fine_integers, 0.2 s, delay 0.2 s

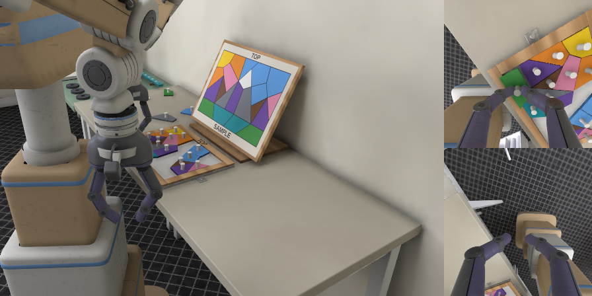R 237 -342 155, 0 0 -100, -100 0 0, 23, tips 0 -20 146, 0 20 146. L 169 209 51, 0 0 -100, 100 3 0, 6, tips 0 11 146, 0 -12 147. Base. Camera 343 -848 528, 7 89 -45, 100 -7 2
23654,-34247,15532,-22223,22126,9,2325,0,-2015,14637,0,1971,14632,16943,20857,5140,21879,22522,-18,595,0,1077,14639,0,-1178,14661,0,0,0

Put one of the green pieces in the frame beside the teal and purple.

23654,-34264,15525,-22229,22130,-3,2324,0,-2034,14643,0,1981,14627,17065,20936,4137,21874,22530,-20,0,0,746,14506,0,-660,14460,-2,-1,-3
